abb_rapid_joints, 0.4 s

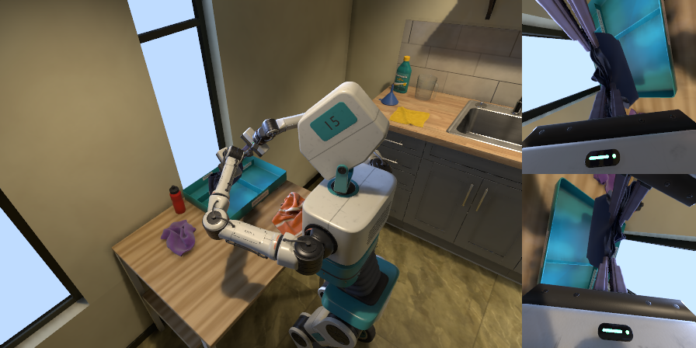R joints 114 31 -104 91 -100 58 -35, 648 -93 273, 64 19 -74, 74 12 67, 5. L joints 92 18 -76 82 61 -74 -38, 658 9 251, 63 -23 -74, -74 14 -66, 9. Torso joints 330. Base. Camera -259 748 1132, 53 -58 -62, -77 -63 -7
T_ROB_R: MoveAbsJ [114.4,30.9,-103.9,90.7,-99.7,58.5,-35.4], vmax, fine, tool0;
T_ROB_R: g_MoveTo 5.1;
T_ROB_L: MoveAbsJ [91.9,18.4,-76.4,82.2,60.8,-73.7,-38.5], vmax, fine, tool0;
T_ROB_L: g_MoveTo 8.6;
Set_torso [330.4];
Set_base [0.0,0.0,0.0];

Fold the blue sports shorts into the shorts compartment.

T_ROB_R: MoveAbsJ [109.7,27.5,-102.4,77.6,-96.1,54.6,-48.7], vmax, fine, tool0;
T_ROB_R: g_MoveTo 4.0;
T_ROB_L: MoveAbsJ [91.3,12.1,-76.8,68.6,59.1,-69.7,-42.3], vmax, fine, tool0;
T_ROB_L: g_MoveTo 4.4;
Set_base [-0.1,0.0,0.0];
